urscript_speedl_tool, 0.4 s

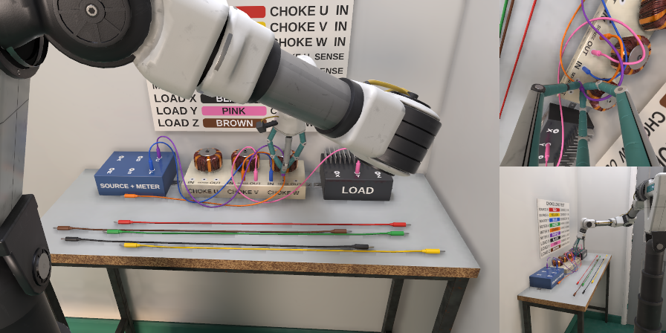R 77 526 914, -7 96 28, 8 -28 96, 5, tips 0 -12 199, 6 4 199, -6 4 199. Base. Camera 616, -2 50 87, 100 3 0

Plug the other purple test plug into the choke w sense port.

speedl(in_tool([-0.002, -0.004, 0.020, 0.02, 0.00, -0.02]), a=5)
rq_move(242)
set_thumb([0.000, 0.000, 0.000])
set_index([0.000, 0.000, 0.000])
set_middle([0.000, 0.000, 0.000])
set_base([0.000, 0.000, 0.000])
